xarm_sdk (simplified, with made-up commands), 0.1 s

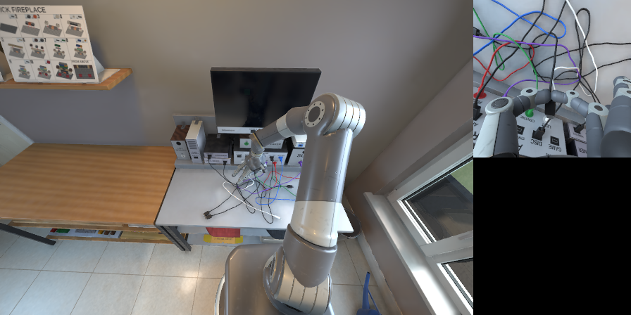R 595 27 148, 3 2 -100, -36 93 0, 0, tips 0 -14 158, 30 115 165, 0 8 160, -30 116 164. Base. Camera 19 154 921, 68 -3 -74, -4 -100 0
arm.set_servo_cartesian([594.7, 26.9, 147.9, 179.8, 2.2, -159.1])
arm.set_gripper_position(0)
arm.move_thumb(0.0, -13.7, 157.6)
arm.move_index(30.3, 115.5, 164.6)
arm.move_middle(0.0, 7.6, 160.0)
arm.move_ring(-30.3, 116.0, 163.9)
base.move(0.0, 0.0, 0.0)

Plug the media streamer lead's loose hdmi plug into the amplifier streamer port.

arm.set_servo_cartesian([633.6, 10.7, 147.2, 180.0, 2.1, -173.8])
arm.move_thumb(0.0, -9.7, 155.6)
arm.move_index(30.3, 113.8, 165.7)
arm.move_middle(0.0, 1.2, 156.5)
arm.move_ring(-30.3, 113.4, 165.9)
